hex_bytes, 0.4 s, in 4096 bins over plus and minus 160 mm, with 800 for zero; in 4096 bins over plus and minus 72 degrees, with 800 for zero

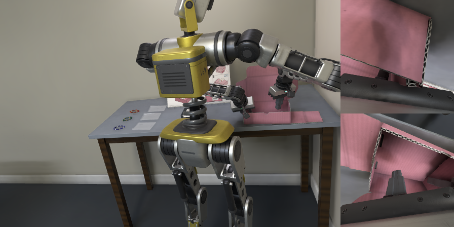R 452 509 1217, -8 94 33, -97 0 -25, 0. L 316 544 1290, 34 72 60, -93 16 33, 27. Base. Camera 571, -6 35 94, 98 17 0

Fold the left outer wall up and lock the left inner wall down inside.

800800800800800800FF1800800800800800800C1E800800800
